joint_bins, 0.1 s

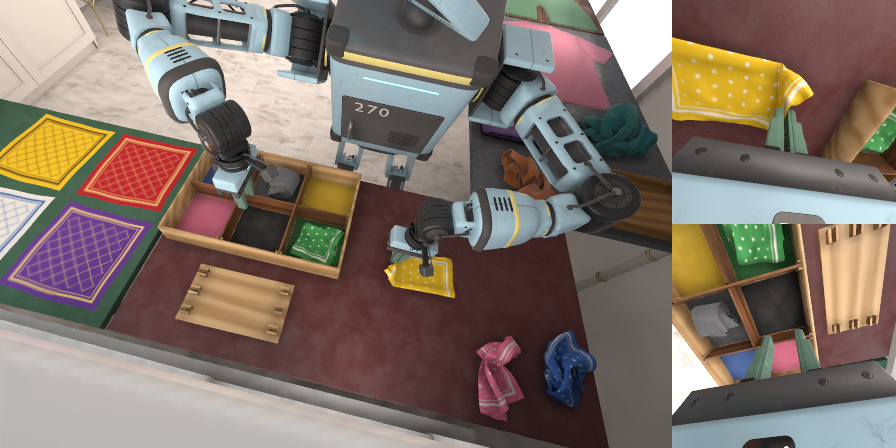R joints 144 59 -122 121 101 -78 -33, 419 -289 203, 1 1 -100, 100 -1 1, 30. L joints 107 36 -104 116 79 -69 -95, 411 105 65, 1 -14 -99, 6 -99 14, 4. Torso joints 444. Base. Camera 785 -43 793, -51 -4 -86, -22 97 9

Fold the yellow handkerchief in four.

128 128 128 128 128 128 128 70 128 128 128 128 128 128 128 9 128 128 128 128
